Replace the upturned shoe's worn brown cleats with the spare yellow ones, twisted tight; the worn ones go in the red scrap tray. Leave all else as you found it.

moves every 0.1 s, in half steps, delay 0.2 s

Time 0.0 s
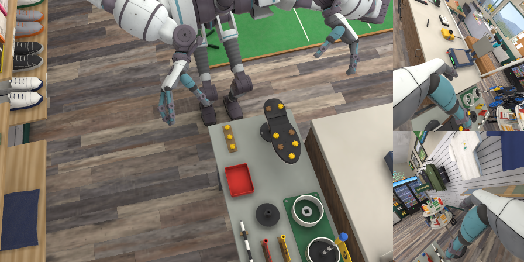C561 R472759414541556428420483442119t521486652i530630654m506630655e376709525 L603766461459540418412459524119t521513652i530370654m506370654e671806563

hold
R500496500 L500498500
R499490502e499492502 L500490500e496500492
R499480502e499482502 L499480502e492498487
R499472502e501470503 L499472502e492490487
R499466502e503464503 L499464502e491482488
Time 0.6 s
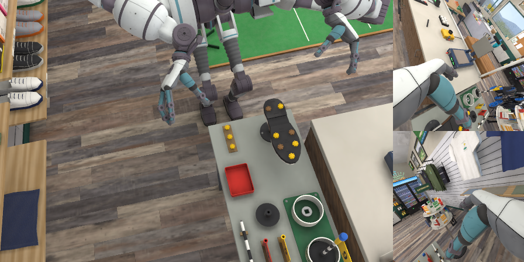C561 R472756414541555427420483442119t521486652i530630654m506630655e376707525 L603764462459540418412459524119t521513652i530370654m506370654e671806561

R500456500e502458505 L500456500e491474488
R502448501e504454508 L500450500e490468486
R500444500498500499500e505452510 L500446500e490466481
R500448500e503454510 L500448500498500499500e491466484
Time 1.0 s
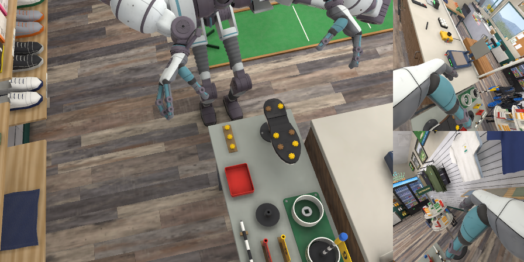C561 R472747414541555428420483442119t521486652i530630654m506630655e377698527 L603754462459540418412459524119t521513652i530370654m506370654e669800558

R499458502e502458505 L500458500e494468494
R499458502e502460505 L500458500e494466494
R500458500e502460505 L500458500e494466494
R500462500e503460503 L500462500e493468495
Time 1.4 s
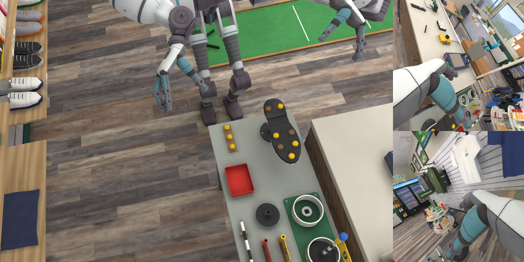C561 R472736415541555427420483442119t521486652i530630654m506630655e377689529 L603744462459539418412459524119t521513652i530370654m506370654e667793556

R498460499e502458505 L500460500e493466495
R500458500e502456505 L500458500e495464496
R500456500e502456505 L499456502e493462495
R499458502e502456505 L499458502e494464498
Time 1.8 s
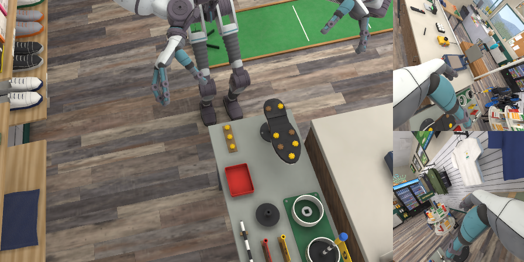C561 R472727415541555427420483442119t521486652i530630654m506630655e378680530 L603735462459539418412459524119t521513652i530370654m506370654e666785555

R499456502e504454506 L500456500e494462498
R500454500e504452506 L500454500e493462495
R500456500e504452506 L500456500e494462500
R499456502e504452506 L499456502e493460502
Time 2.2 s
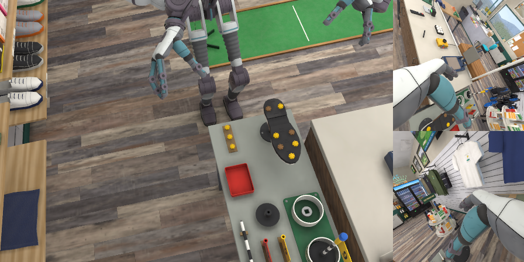C561 R472717415541555427420483442119t521486652i530630654m506630655e379670531 L603725462459539418412459524119t521513652i530370654m506370654e664777554

R499454502e504450506 L499454502e493460502
R499450502498500499500e505448508 L499450502e493458502
R499452502e505448508 L499454502498500499500e492460504
R499456502e506450506 L499458502e492462505
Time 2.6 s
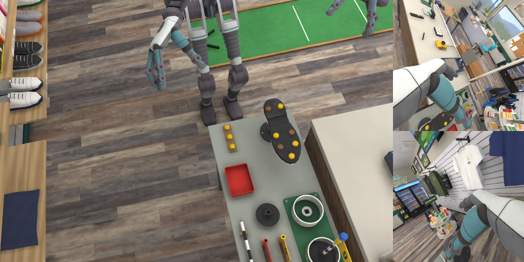C561 R472707415541554427420483442119t521486652i530630654m506630655e380659532 L602715463459539418412459524119t521513652i530370654m506370654e663768554

R499458502e508448507 L500458500e492462505
R500458500e508448507 L500456500e491460507
R500460500e509448505 L500460500e490462509
R500462500e510448508 L500462500e488464510
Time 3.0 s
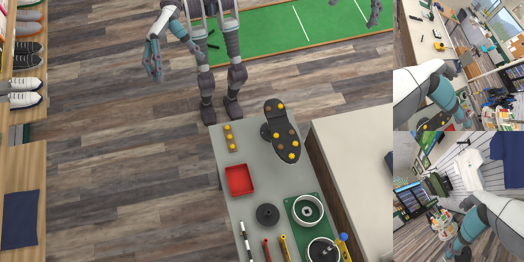C561 R472698415541554427420483442119t521486652i530630654m506630655e381648534 L602705463459539417412460525119t521513652i530370654m506370654e661760556

R500462500e512448509 L500462500e487468508
R501468498e512450507 L501468498e484472509
R501478498502500501500e514454503 L501478496502498501500e484478515
R499490496e511466498 L501490496e484488514
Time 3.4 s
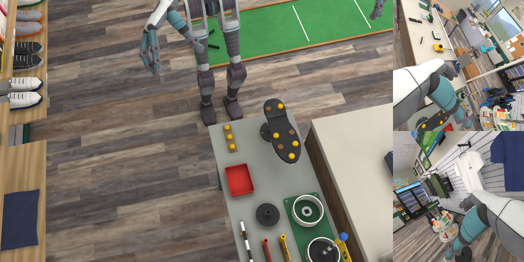C561 R472690415541554427420483442119t521486652i530630654m506630655e383636536 L602697463459539417412460525119t521514652i530370654m506370654e658753558

R500502494502500501500e508482495 L502500494502500501500e486502503
R502512494e505498491 L500510494e490512492
R501502496 L501502496
R500492500500500500500
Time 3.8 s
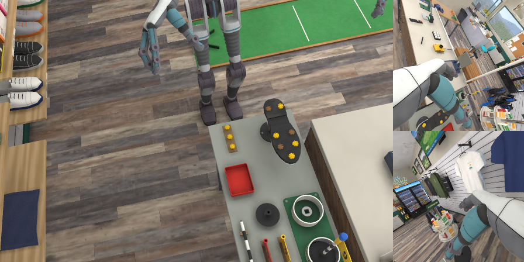C561 R472690414541556428420483442119t521486652i530630654m506630655e386632534 L603698461459540418412458524119t521514652i530370654m506370654e655753559

hold
hold
B501498500
R500498500 B506493500
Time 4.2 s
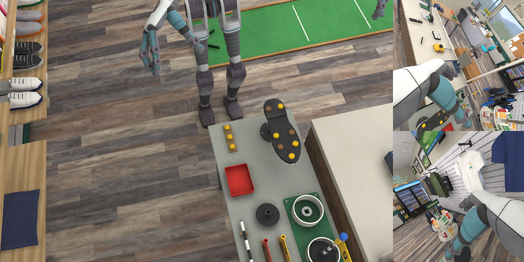C561 R472690414541556428420483442119t521486652i530630654m506630655e386632535 L603697461459540418412459524119t521514652i530370654m506370654e655753559

B514486500
B521479500
B527473500
B530469499
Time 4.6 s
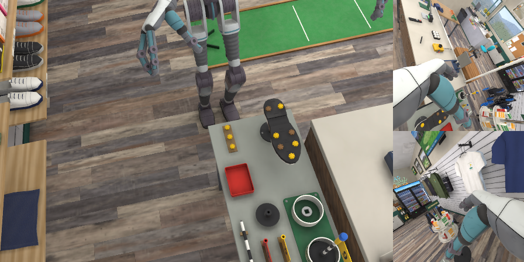C561 R469689409541555427420483442119t521486652i530630654m506630655e382632528 L600697457459539418412459524119t521514652i530370654m506370654e651753553

B531468499
B529470500
B525474500
L504498508500500500500 B520479500
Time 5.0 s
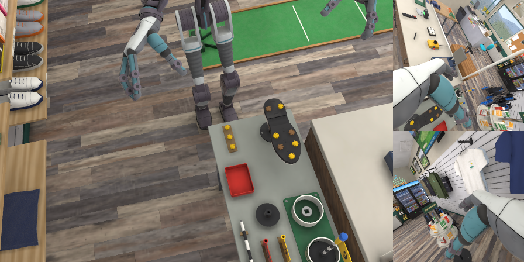C561 R457690391541556428420483442119t521486652i530630654m506630655e372632512 L588697438459540418412459524119t521514652i530370654m506370654e641753536

B513486500
B506494500
hold
hold
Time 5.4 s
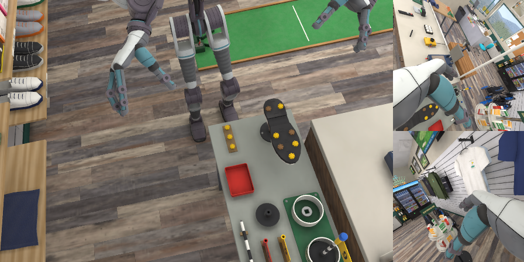C561 R452690383541556428420484442119t521486652i530630654m506630655e367632505 L583698430459540418412459524119t521514652i530370654m506370654e636753528

hold
hold
hold
hold
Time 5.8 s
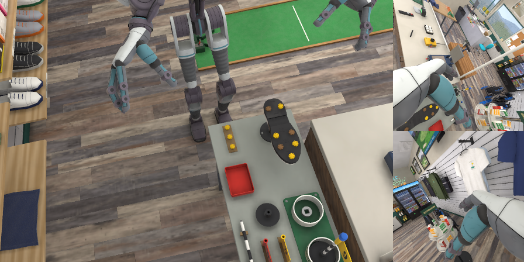C561 R454689385541555427420483442119t521486652i530630654m506630655e367632505 L585697432459540418412459524119t521514652i530370654m506370654e637753529

hold
hold
hold
hold
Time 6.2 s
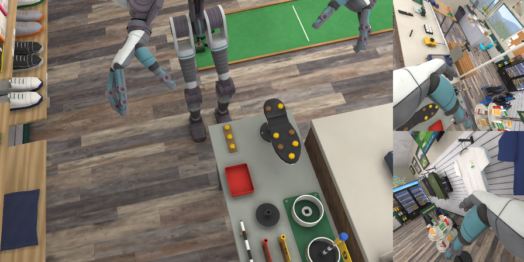C561 R453690384541556428420483442119t521486652i530630654m506630655e367632505 L584697431459540418412459524119t521514652i530370654m506370654e636753528

Li499500500m500506500
Li496500500m500535495
Li494500499m501565470
R500500500 Li493500499m502560449
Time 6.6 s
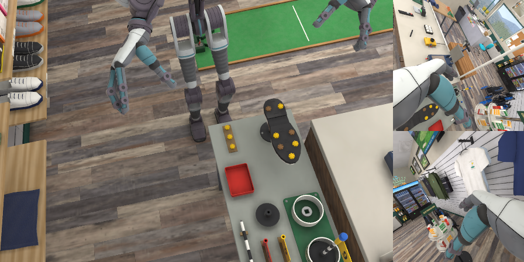C561 R453690384541556428420483442119t521486652i530630654m506630655e367632505 L584697431459540418412459524116t521514652i528371654m506384654e636753529

Lm503533449
Lm502510470
hold
Lm500501497
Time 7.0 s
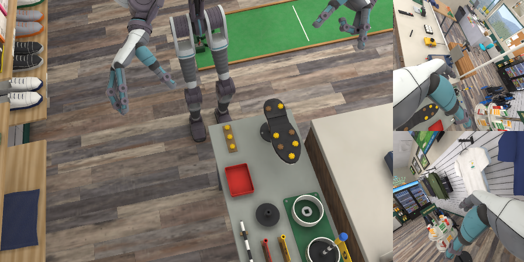C561 R453690384541556428420483442119t521486652i530630654m506630655e367632505 L584697432459540418412459524086t521514652i521371653m508444596e636753529

hold
hold
L500500500
Lt500499500i500508502
L497512503498502495500t500496501i500511502e513496524
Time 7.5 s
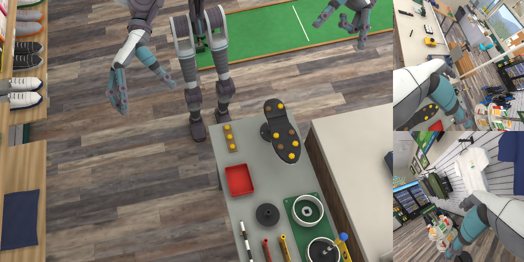C561 R453690384541556428420483442119t521486652i530630654m506630655e367632505 L584697431459540418412459524085t521514652i521371653m508445593e636753529

L492526505495506485500t500493501i500513501e527490554
L488540509490510475500t500491501i500511500e530498570
L485550512489516464500t500490500i500510500
L483564513490522452500t500490500i500510500
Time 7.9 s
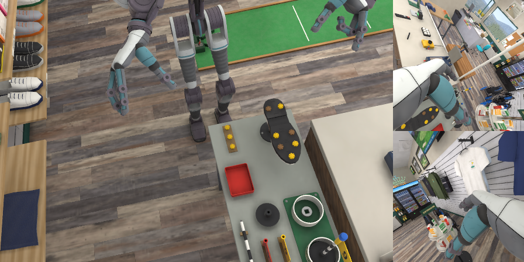C561 R453689384541555428420483442119t521486652i530630654m506630655e367632505 L582702432460541418409469529070t522506653i521386654m508445593e641752538

R500498500 L480566514488526440500t500489500i500510494e519524588
L478568513490530435500t499489500i501510488
L479566512491534431500t500491498i503509484
L480562510493538430500t501490491i503508487
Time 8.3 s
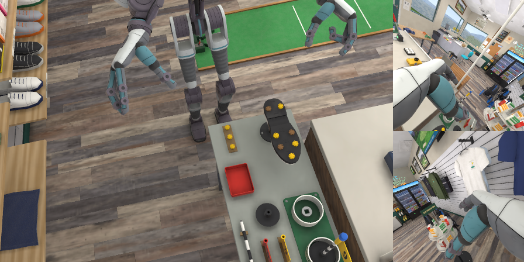C561 R453690384541556428420483442119t521486652i530630654m506630655e367632505 L578717435465552422412511547049t521492653i522401648m508445593e645755555

L479562512497542431500t502489484i502509493
L481558510498546434500t502490483i500504498e519446588
L480556510500548434500t501492489i500503500e516440574
L480556508504552436500t500497495
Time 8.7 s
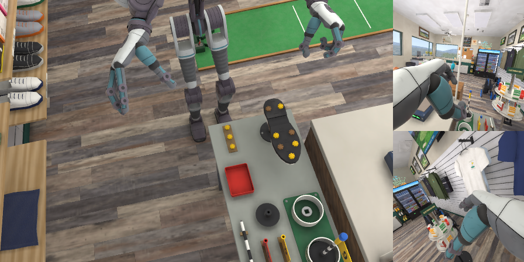C561 R453689384541556428420483442119t521486652i530630654m506630655e367632505 L574731437474567430447551568029t524478638i525412635m508445593e649748573

L482554508505554438500t500498499
L485550507506552447500t500499500i500501500
L487542506506550453500t500497500
L488540504507548458500t500498499i500502499
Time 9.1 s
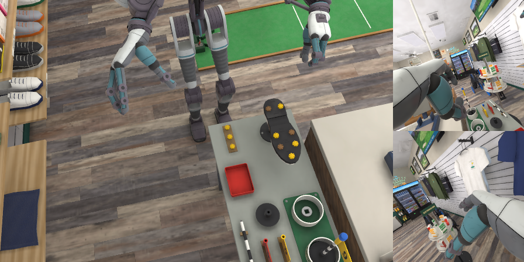C561 R453690384541556428420483442119t521486652i530630654m506630655e367632505 L570743440484579441503560580024t524474633i525413635m508445593e651739582

L488538504508546460500t501495499i501505499m500500497
L488538504509546463500t501500500i500501500m500500499
L488538504510548465500t500499501i500498501m500500501
L486542503514552467500
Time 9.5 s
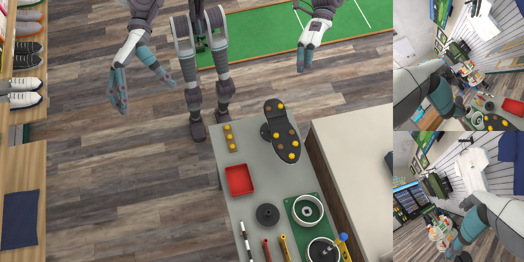C561 R453690384541556428420483442119t521486652i530630654m506630655e367632505 L568752441491586450547548574019t525470633i526416635m508445591e651737579

L483546505517556466500i500498500
L481550506519564464500
L480556508521572465500
L480558508522576468500
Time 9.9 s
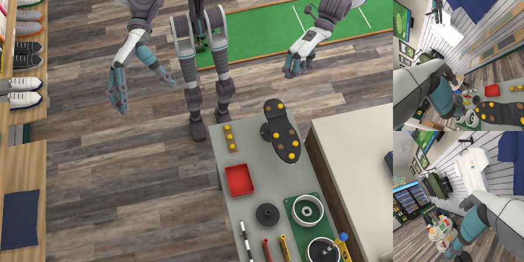C561 R453689384541556427420483442119t521486652i530630654m506630655e367632505 L565763443497592462583524550020t524470634i525413635m508445593e650741567

L480560508525578473500
L478564509525580477500
L480566508522580480500e458530391
L480568510522580487500e456522397
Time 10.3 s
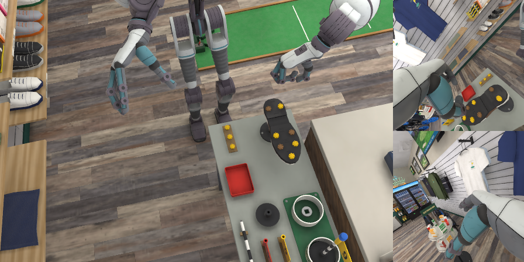C561 R453690384541556427420483442119t521486652i530630654m506630655e367632505 L561776446498597478600501497020t524470634i525413635m508445593e644750545

L480568510523578489500e455516401
L479572512520578490500e450520408
L479576512520576492500e446526415
L479576512517568495500e452514427
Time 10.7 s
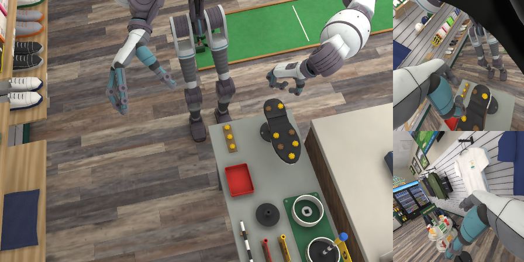C561 R453690384541556428420483442119t521486652i530630654m506630655e367632505 L557792449497600492581498441020t524470634i525413635m508445593e635754526

L480574510512560496500e465492438
L487562508508546496500e476478453
L488552509505532498500e484480467
L492540505503516499500e492484482
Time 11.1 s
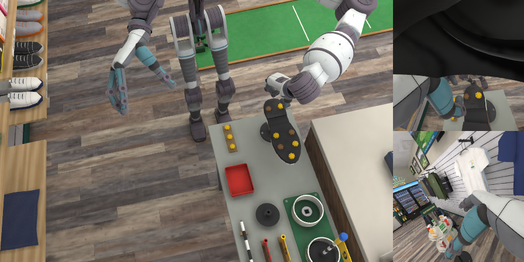C561 R453690384541556428420483442119t521486652i530630654m506630655e367632505 L553808452498600503548503412020t524470634i525413635m508445593e627754513

L494532504500506500500e497490490
L499518502e499492497
hold
hold
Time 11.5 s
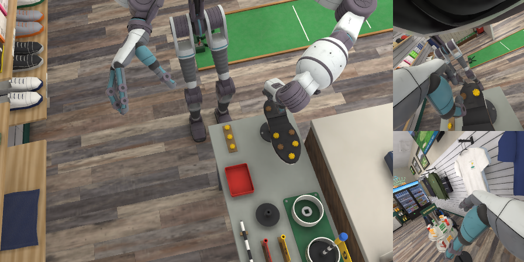C561 R453690384541556428420483442119t521486652i530630654m506630655e367632505 L552815453498600504541504409020t524470634i525413635m508445593e626752511

hold
L497514501
L495526502
L492540505
